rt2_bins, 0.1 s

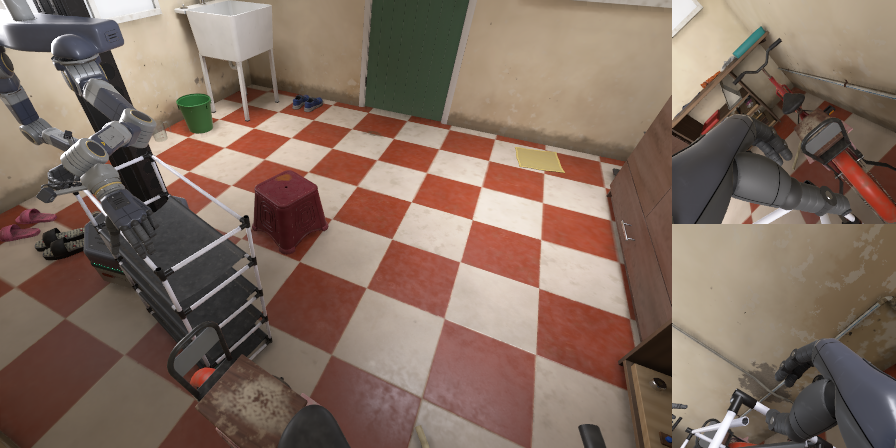R 280 163 717, 45 89 0, 89 -45 0, 34, tips 15 22 124, 23 71 126, 6 72 126, -10 40 66, -21 39 60. L 547 737 822, 10 22 -97, -41 -88 -24, 60, tips 57 8 118, 21 -67 125, 4 -67 125, -10 -41 66, -21 -39 60. Base. Camera 934 1320 1392, -71 -20 -67, -29 96 1

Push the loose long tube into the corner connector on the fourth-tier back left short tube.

0 128 128 128 128 128 128 164 128 128 128 128 128 128 128 128 128 128 128 128 128 128 128 128 128 128 128 128 128 101 131 127 126 128 128 128 128 128 128 128 128 128 128 128 128 128 128 128
